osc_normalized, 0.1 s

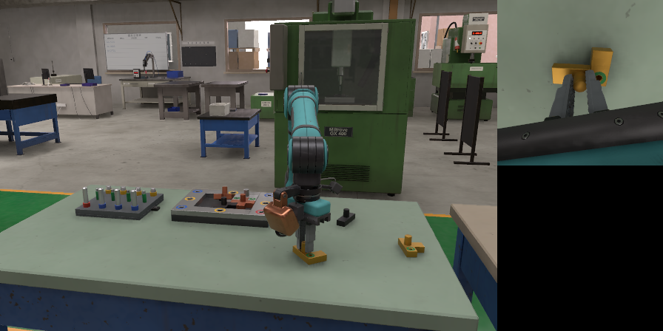R 856 235 884, 0 0 -100, 47 88 0, 17. Camera 1772 459 1331, -90 -36 -26, -37 93 -1

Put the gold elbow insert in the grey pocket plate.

[-0.042, -0.057, 0.067, -0.002, 0.002, 0.049, 0.79]
